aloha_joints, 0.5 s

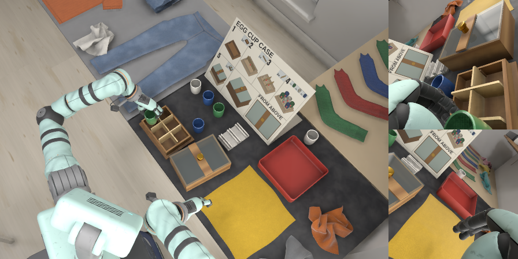R joints 150 45 -96 129 -118 89 -90, 405 9 198, 0 0 -100, 100 0 0, 81, tips 13 -10 103, 18 89 104, 3 90 105. L joints 1 74 35 114 124 -93 5, 439 424 106, 0 0 -100, -77 63 0, 39, tips 13 -11 105, 18 -62 105, 4 -62 105. Torso joints 118. Base. Camera 312 -190 1228, 20 39 -90, 89 -46 0
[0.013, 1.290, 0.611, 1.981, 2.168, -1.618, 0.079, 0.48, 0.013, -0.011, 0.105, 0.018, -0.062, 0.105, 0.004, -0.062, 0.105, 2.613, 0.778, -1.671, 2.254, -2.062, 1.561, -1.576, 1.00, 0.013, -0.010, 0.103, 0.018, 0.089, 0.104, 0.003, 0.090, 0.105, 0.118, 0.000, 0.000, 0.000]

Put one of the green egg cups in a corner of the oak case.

[0.011, 1.262, 0.589, 1.987, 2.135, -1.603, 0.060, 0.30, 0.014, -0.024, 0.103, 0.017, -0.053, 0.103, 0.004, -0.056, 0.103, 2.613, 0.778, -1.671, 2.254, -2.062, 1.561, -1.576, 1.00, 0.013, -0.010, 0.103, 0.018, 0.089, 0.104, 0.003, 0.090, 0.105, 0.118, 0.000, 0.000, 0.000]
